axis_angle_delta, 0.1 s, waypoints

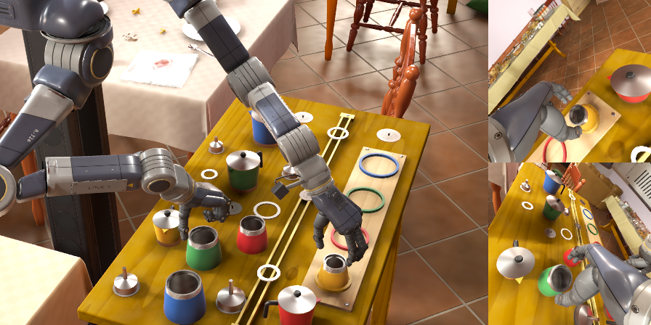R 300 -167 99, 0 0 -100, 45 89 0, 79, tips 15 0 124, 24 93 126, 6 94 125, -10 40 66, -22 39 60. L 586 -138 93, 0 0 -100, -96 29 0, 58, tips 15 -10 124, 23 -83 125, 6 -83 125, -10 -40 66, -21 -39 60. Base. Camera 828 -1295 1159, -29 76 -59, 93 36 0

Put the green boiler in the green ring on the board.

right position: 0.1 0.0 -1.3; gripper: 7.7; thumb: 0.0 0.5 0.1; index: 0.0 0.0 0.0; middle: 0.0 -0.2 0.0; ring: 0.0 0.1 0.0; little: 0.0 0.0 0.0
left position: 0.0 0.0 0.0; rotation: 0.93 0.33 -0.12 0.4; gripper: 5.9; thumb: 0.0 0.0 0.0; index: 0.0 -0.1 0.0; middle: 0.0 0.0 0.0; ring: 0.0 0.0 -0.1; little: 0.0 0.0 0.0
base: 0.1 -0.1 0.0
